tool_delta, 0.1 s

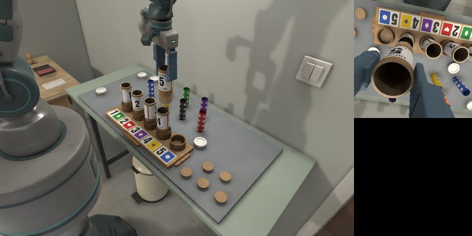R -42 361 688, -1 100 0, -62 -1 79, 48. Base. Camera 667, 2 63 77, 100 -3 0

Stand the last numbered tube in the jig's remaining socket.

R499453524501500500496 B500500500
